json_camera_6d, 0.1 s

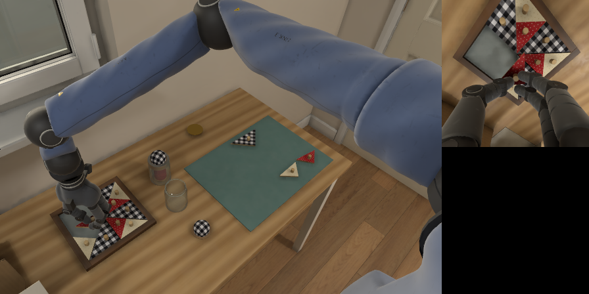R -374 209 938, -4 69 72, 99 13 -6, 3, tips 0 -14 176, 15 14 178, -15 8 177. Camera 1691, 6 -69 -72
{"arm": {"position": [-0.374, 0.209, 0.938], "rotation": [0.135, -0.711, 0.690, 0.990, 0.126, -0.063], "gripper": 0.003, "thumb": [0.000, -0.014, 0.176], "index": [0.015, 0.014, 0.178], "middle": [-0.015, 0.008, 0.177]}}

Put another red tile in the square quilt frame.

{"arm": {"position": [-0.388, 0.227, 0.950], "rotation": [0.138, -0.712, 0.688, 0.989, 0.136, -0.057], "gripper": 0.000, "thumb": [0.000, -0.011, 0.175], "index": [0.015, 0.010, 0.177], "middle": [-0.015, 0.009, 0.177]}}
